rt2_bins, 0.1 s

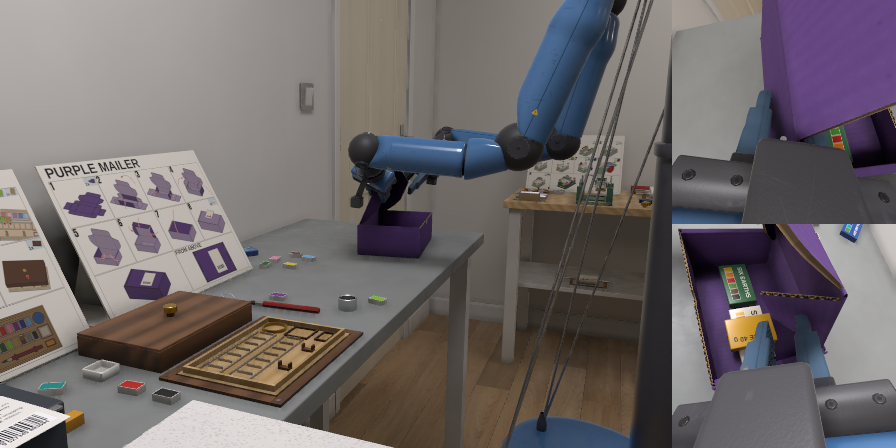R 537 -85 148, 29 80 -53, 92 -7 39, 23. L 552 87 149, 16 -83 -53, -92 7 -39, 25. Base. Camera 20 1516 361, 41 -89 -19, -91 -41 0

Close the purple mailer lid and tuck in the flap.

0 129 130 129 128 127 128 203 129 126 128 128 128 128 202 128 128 128
